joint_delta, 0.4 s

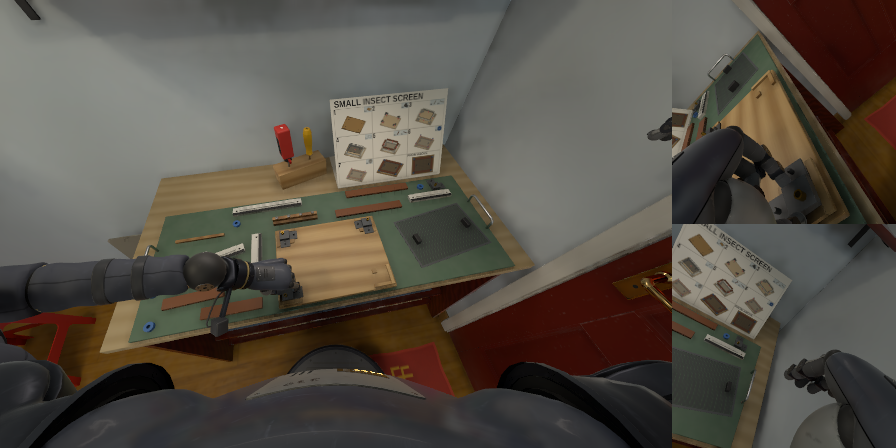R joints -34 83 88 119 96 -105 22, 339 -445 1279, 0 0 -100, 100 0 0, 96, tips 15 -12 123, 21 106 124, 4 106 125, -13 107 122, -28 104 102. L joints 58 66 -101 131 52 -27 -8, 321 131 866, 11 -7 -99, -18 98 -9, 14, tips 16 -27 124, 16 -67 125, 6 -45 62, -10 -43 56, -22 -42 51. Torso joints 755. Base. Head 0 55. Camera 122 0 1456, 57 0 -82, 0 -100 0

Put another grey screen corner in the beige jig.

R500499500501500500500500 L556455472473585438498486t500490498i501511497m500500500r500501500l500500500 B500500500
